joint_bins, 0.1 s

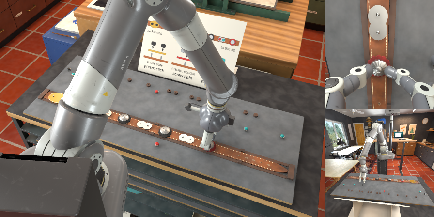R joints 28 38 -23 117 20 35 -61, 375 -352 47, 0 0 -100, 93 -36 0, 20, tips 0 -24 175, 30 101 173, 0 19 177, -30 106 172. Torso joints 829. Base. Camera -344 -231 958, 69 5 -73, 7 -100 1

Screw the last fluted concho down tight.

119 131 117 128 139 133 161 9 128 128 128 128 128 128 128 128 128 128 128 128 128 128 128 128
